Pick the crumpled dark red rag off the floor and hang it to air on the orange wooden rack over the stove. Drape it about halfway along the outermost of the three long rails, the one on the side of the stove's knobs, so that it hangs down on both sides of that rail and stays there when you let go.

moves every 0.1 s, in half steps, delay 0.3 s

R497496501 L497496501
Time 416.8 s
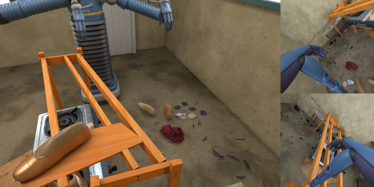C536 R400591544500600500526500403116t515473639i523611642m506611642r489611637e272557547 L535590575500600500475500597116t515527639i523389642m506389642r489388637e550602699

hold
L497500501
Re506508496 L499506502e502506501
R499494502e507512494 L499512502e504510502
Re508516493 L497516501e503516499
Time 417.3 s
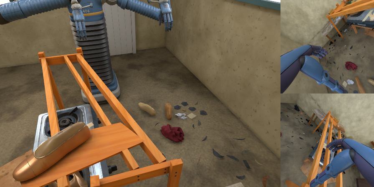C536 R400591544500600500525500403116t515473639i523611642m506611642r489611637e272557547 L535591575500600500475500597116t515527639i523389642m506389642r489388637e550602700

R497492501e508514493 L497514501e503518497
Re506518492 L497520503e503524499
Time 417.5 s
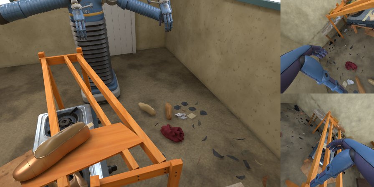C536 R400591544500600500525500403116t515473639i523611642m506611642r489611637e272559547 L535593575500600500475500597116t515527639i523389642m506389642r489388637e551603700

Re509522491 L497524501e503528497
Re510522489 L497526501500500500500e503528497
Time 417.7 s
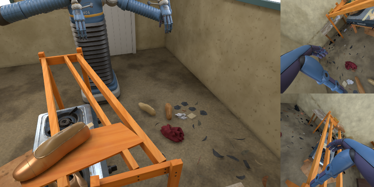C536 R400591544500600500526500403116t515473639i523611642m506611642r489611637e273560546 L535595575500600500475500597116t515527639i523389642m506389642r489388637e551605700

R499494502e512526488 L497532501e505532498
Re512528488 L499534502e505536498
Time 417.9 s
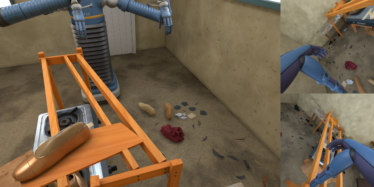C536 R400591544500600500525500403116t515473639i523611642m506611642r489611637e273562545 L535598575500600500475500597116t515527639i523389642m506389642r489388637e552607701

R497494503e513530486 L499534502e505540498
Re513530486 L497536501500500500500e506540496
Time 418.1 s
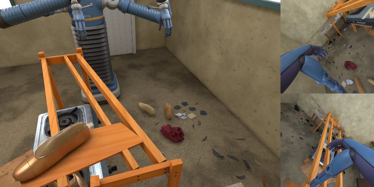C536 R400591544500600500525500403116t515473639i523611642m506611642r489611637e274564544 L535602575500600500474500597116t515527639i523389642m506389642r489388637e553610701

Re516532485 L497538501e506542496
Re516532485 L499538502e505542498
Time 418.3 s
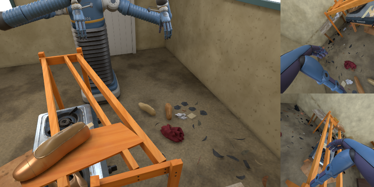C536 R400591544500600500525500403116t515473639i523611642m506611642r489611637e275567543 L535607575500600501475499597116t515527639i523389642m506389642r489388637e553614701

R499492502e516530485 L498540504e504542500
Re517530486 L497540503e504542500
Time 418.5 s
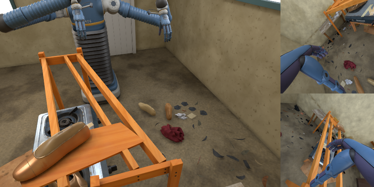C536 R399591544500600500525500403116t515473639i523611642m506611642r489611637e276570541 L535612575500600501475499597116t515527639i523389642m506389642r489388637e554619701

Re516532485 L497540501e505540498
Re516534485 L499540502e505540498
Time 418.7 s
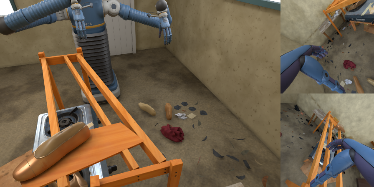C536 R400591544500600500526500403116t515473639i523611642m506611642r489611637e278573540 L535616575500600501474499597116t515527639i523389642m506389642r489388637e555623702

R497496501e518534484 L499540502e505540498
Re518532484 L497538501e505540498
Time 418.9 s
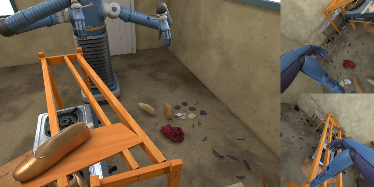C536 R400591544500600500526500403116t515473639i523611642m506611642r489611637e279576538 L535621575500600501475499597116t515527639i523389642m506389642r489388637e555627702

Re518532484 L497534501e506538496
R497498503e518532484 L498532504e506538496
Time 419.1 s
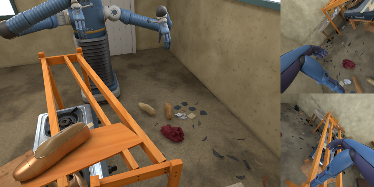C536 R400591544500600500526500403116t515473639i523611642m506611642r489611637e281580537 L535626575500600501475499597116t515527639i523389642m506389642r489388637e556631702

Re520534485 L498532504e506538496
Re520532485 L499528502e507534494
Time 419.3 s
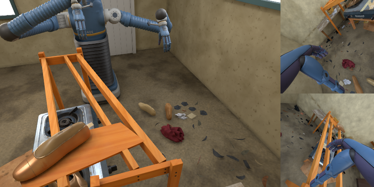C536 R400591544500600500526500403116t515473639i523611642m506611642r489611637e282583535 L535631575500600501475499597116t515527639i523389642m506389642r489388637e557635702

Re519530487 L497524501e506530496
R499498502e517528488 L497522501e505526498
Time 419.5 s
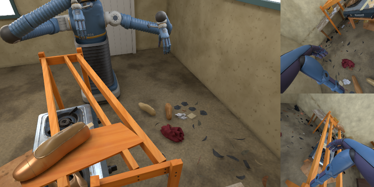C536 R399591544500600500525500403116t515473639i523611642m506611642r489611637e284586534 L535635575500600501475499597116t515527639i523389642m506389642r489388637e558638703

Re513522491 L499516502e504518500
R497500501e510520493 L498514504e504516502
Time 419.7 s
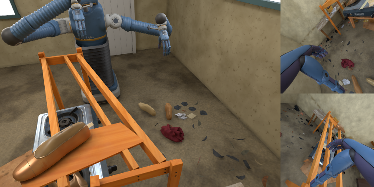C536 R399591544500600500525500403116t515473639i523611642m506611642r489611637e286589532 L535638575500600501475499597116t515527639i523389642m506389642r489388637e558641702

R497500501e507514494 L497512503e504512502
L497508501e504508502
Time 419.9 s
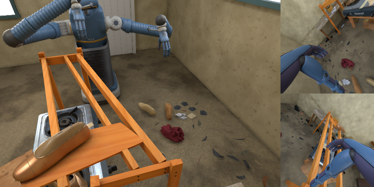C536 R400591544500600500525500403116t515473639i523611642m506611642r489611637e288590531 L535640575500600501474499597116t515527639i523389642m506389642r489388637e559643703

R498502499 L499504502e502504501
L499496502498500499500e501500503
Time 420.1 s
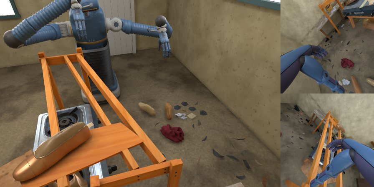C536 R399591544500600500525500403116t515473639i523611642m506611642r489611637e288591531 L535642575500600501475499597116t515527639i523389642m506389642r489388637e559644703

Le499500502
R497500501
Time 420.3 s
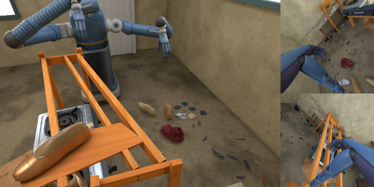C536 R400591544500600500525500403116t515473639i523611642m506611642r489611637e288592531 L535642575500600501475499597116t515527639i523389642m506389642r489388637e560644703

hold
hold
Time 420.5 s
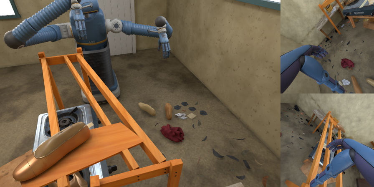C536 R400591544500600500525500403116t515473639i523611642m506611642r489611637e288592531 L535642575500600500475500597116t515527639i523389642m506389642r489388637e560644704

L502522492500498500500t500499500i500501500m500501500r500501500
L506546483500496500500t500497501i500504500m500504500r500504500
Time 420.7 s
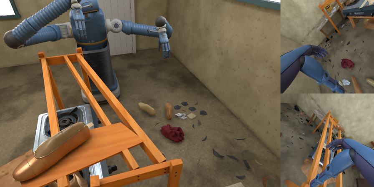C536 R399591544500600500525500403116t515473639i523611642m506611642r489611637e288592531 L535642575500600500475500597116t515527639i523389642m506389642r489388637e560643704

L509568476502496501500t500494502i500508500m500508500r500508500
L509578471500494500500t500491502i500510500m500510500r500510500
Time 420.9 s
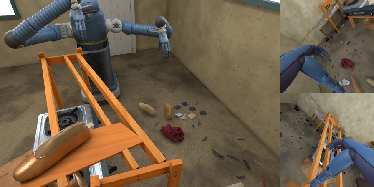C536 R399591544500600500525500403116t515473639i523611642m506611642r489611637e288592531 L535644574500600500474500597116t515526639i523389642m506389642r489389637e560644704

L509588467500492500500t500490501i500510500m500511500r500510500
L511594463498492499500t500491503i500510500m500510500r500510500
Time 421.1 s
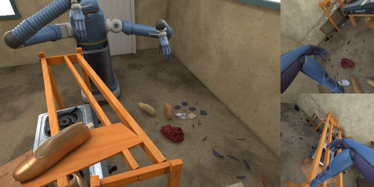C536 R399591544500600500525500403116t515473639i523611642m506611642r489611637e288592531 L537651571499600500473499596115t515524640i523393642m506393642r489393637e559647703

L513598462499494497500t500490501i500511500m500511500r500511500
L511598463501494498500t500489500i500511500m500511500r500511500
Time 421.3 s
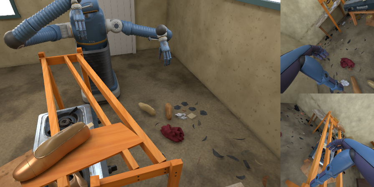C536 R400591544500600500525500403116t515473639i523611642m506611642r489611637e288592531 L538661568499600501470499595101t515517641i523400642m506400642r490400637e558652702

L511596461500492500500t500488500i500511500m500511500r500511500
L511596461498492499500t500496499i500505500m500505500r500505500
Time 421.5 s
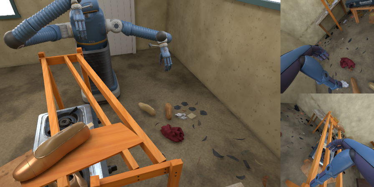C536 R400591544500600500526500403116t515473639i523611642m506611642r489611637e288592531 L539672563500600500467499595090t515512643i523407642m506407642r490406637e556657700

L511598463498494499500t500497500i500504500m500504500r500504500
L511598463498494499500t500497498i500502500r500502500
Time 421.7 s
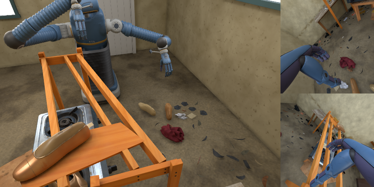C536 R399591544500600500525500403116t515473639i523611642m506611642r489611637e288592531 L541683559499600501465499594074t515504642i523414642m506414642r490413637e554664697

L511596461498492499500t500500499i500501500m500501500
L513596462501492498500t500494501i500507499m500504499
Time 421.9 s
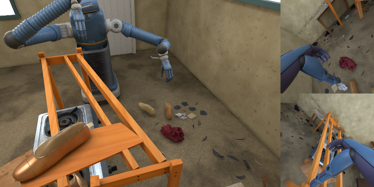C536 R399591544500600500525500403116t515473639i523611642m506611642r489611637e288592531 L542694555499600501462499593074t515505644i523416642m506416642r490416637e552670695

L513596462501492498500t500499500i500501500m500501500
L511598463498492499500t500501499
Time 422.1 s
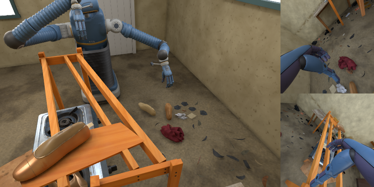C536 R399591544500600500525500403116t515473639i523611642m506611642r489611637e288592531 L543705550499600500460499592069t515502643i523418642m506418642r490417637e549677692

L511598463498492499500t500501499
L513596462499494497500t500499500
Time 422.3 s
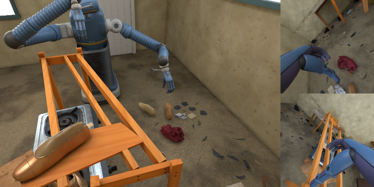C536 R399591544500600500525500403116t515473639i523611642m506611642r489611637e288592531 L545716546499600501457499590063t515499643i523422642m506420642r490417637e546683689

L513596462499494497500
L511596461498492499500
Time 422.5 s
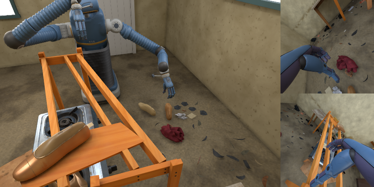C536 R400591544500600500525500403116t515473639i523611642m506611642r489611637e288592531 L546727542499600501454499589068t515502642i523419642m506419642r490417637e542689685

L511596461498492499500t500499500
L511594463498492499500
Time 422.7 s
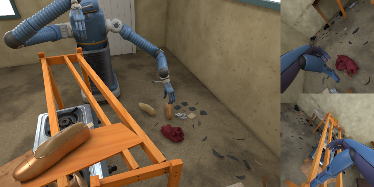C536 R399591544500600500525500403116t515473639i523611642m506611642r489611637e288592531 L548738538500600501453499588066t515500643i523419642m506419642r490417637e538694682

L511586467498494499500
L509574471499494497500
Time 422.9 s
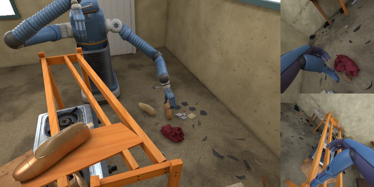C536 R399591544500600500525500403116t515473639i523611642m506611642r489611637e288592531 L549749533499600501450499587065t515499643i523419642m506419642r490417637e534699677

L507558475
L506542483500496500500e482514472
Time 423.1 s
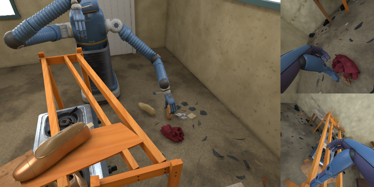C536 R400591544500600500525500403116t515473639i523611642m506611642r489611637e288592531 L550759530499600500448499585065t515499643i523419642m506419642r490417637e530704673

L504520491
hold
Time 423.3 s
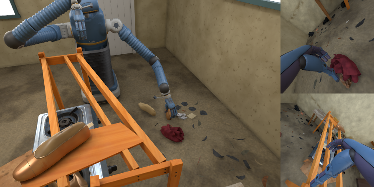C536 R399591544500600500525500403116t515473639i523611642m506611642r489611637e288592531 L551766527500600500446500584065t515499643i523419642m506419642r490417637e526706669

hold
L499496502
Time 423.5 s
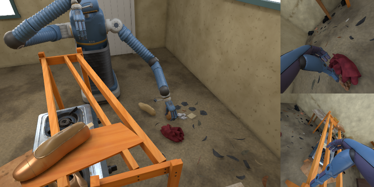C536 R400591544500600500526500403116t515473639i523611642m506611642r489611637e289592531 L552770525499600501445499584065t515499643i523419642m506419642r490417637e526707668

hold
hold
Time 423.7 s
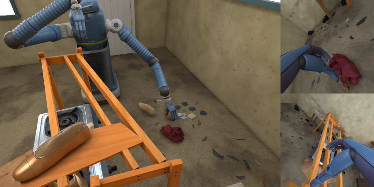C536 R399591544500600500525500403116t515473639i523611642m506611642r489611637e289592531 L552769525499600501445499584065t515499643i523419642m506419642r490417637e526707668

L500492500
L499490502
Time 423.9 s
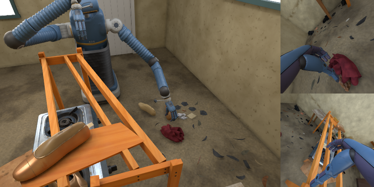C536 R399591544500600500525500403116t515473639i523611642m506611642r489611637e289592531 L552770525500600501445499584065t515499643i523419642m506419642r490417637e526707668

hold
hold
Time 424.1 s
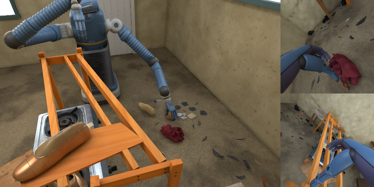C536 R399591544500600500525500403116t515473639i523611642m506611642r489611637e289592531 L552770525500600501445499584065t515499643i523419642m506419642r490417637e526707668

L500496500
hold
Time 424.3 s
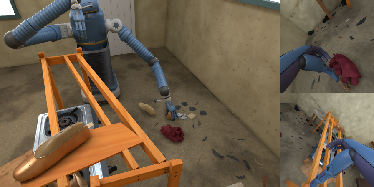C536 R400591544500600500525500403116t515473639i523611642m506611642r489611637e289592531 L552769526500600500445499584065t515499643i523419642m506419642r490417637e526707668

L496506500
L489528504
L480552504
L476568504499500497500
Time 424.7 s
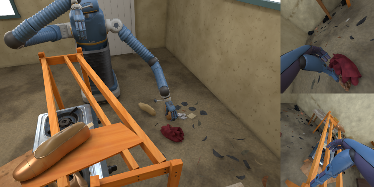C536 R400591544500600500525500403116t515473639i523611642m506611642r489611637e289592531 L552769525500600500445499584065t515499643i523419642m506419642r490417637e526707668

L476572504
L478572505
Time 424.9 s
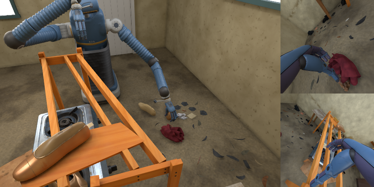C536 R399591544500600500525500403116t515473639i523611642m506611642r489611637e289592531 L550774526499600501445499584065t515499643i523419642m506419642r490417637e523709668

L483568503
L490562502
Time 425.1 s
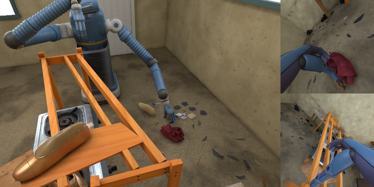C536 R399591544500600500525500403116t515473639i523611642m506611642r489611637e289592531 L548782526500600500446500584065t515499643i523419642m506419642r490417637e520712668

L495556502
L497554501
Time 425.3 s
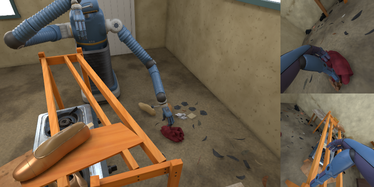C536 R400591544500600500525500403116t515473639i523611642m506611642r489611637e289592531 L546790527500600500445500584065t515499643i523419642m506419642r490417637e517715667

L497550501e482510481
L499540502
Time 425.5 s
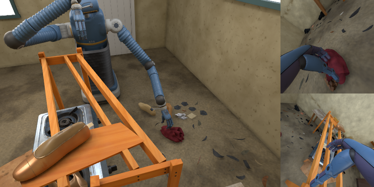C536 R399591544500600500525500403116t515473639i523611642m506611642r489611637e289592531 L545797527500600500445500584065t515499643i523419642m506419642r490417637e514717666

L500526500
hold
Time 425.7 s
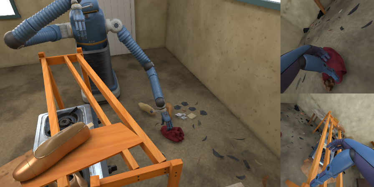C536 R399591544500600500525500403116t515473639i523611642m506611642r489611637e289592531 L545804527500600500446500584065t515499643i523419642m506419642r490417637e512718664

L499498502
Lm500499500
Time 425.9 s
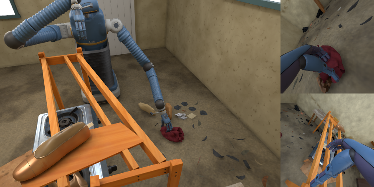C536 R400591544500600500525500403116t515473639i523611642m506611642r489611637e289592531 L545808527500600500445500584065t515499643i523419642m506419642r490417637e511719663

Lt500496500i500503500m500503500r500503500
L500496500t500495501i500505500m500505500r500505500
